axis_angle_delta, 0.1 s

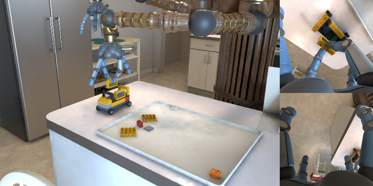R 752 -351 1233, 0 0 -100, 0 100 0, 195, tips 0 -110 179, 109 0 179, 0 109 179, -109 0 179. L 805 118 1062, 0 1 -100, -50 86 1, 12, tips 0 16 179, 131 0 168, 0 -16 179, -132 0 168. Base. Camera 1128 1309 1439, -35 -87 -35, -93 37 1

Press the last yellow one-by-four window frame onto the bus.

right position: 0.0 0.0 0.0; ring: 0.0 0.0 0.0
left position: -0.1 0.1 -1.0; rotation: -0.99 -0.10 0.00 0.4; gripper: 0.0; thumb: 0.0 -0.3 -0.1; index: 0.0 0.0 0.0; middle: 0.0 0.6 -0.3; ring: 0.0 0.0 0.0
base: 0.0 0.0 0.0
